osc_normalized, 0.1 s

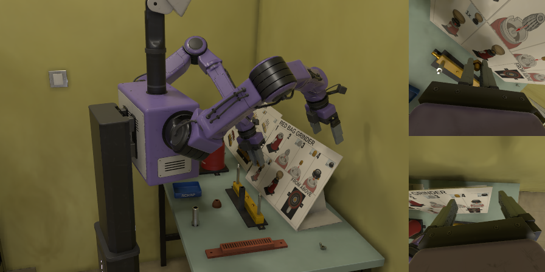R 568 -230 333, 44 1 -90, 3 -100 0, 94. L 461 12 148, 35 -13 -93, 40 -87 27, 18. Base. Camera -346 -1210 814, 40 84 -36, 91 -42 1

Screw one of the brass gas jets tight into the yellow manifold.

[0.000, 0.000, 0.000, 0.000, 0.000, 0.000, -1.00, -0.079, -0.119, -0.046, 0.020, 0.074, -0.004, 1.00, 0.000, 0.000, 0.000]
